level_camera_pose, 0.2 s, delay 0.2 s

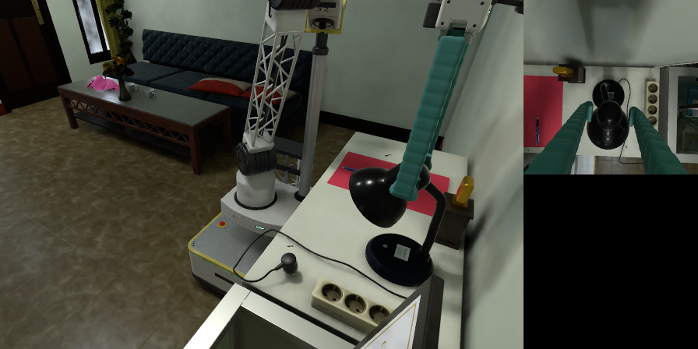R 306 327 512, 3 100 1, -58 3 -81, 95. Camera 581, 1 55 84, 100 -2 0
R576582378503600501442503419095

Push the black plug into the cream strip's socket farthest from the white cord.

R576577378503600502442503418095
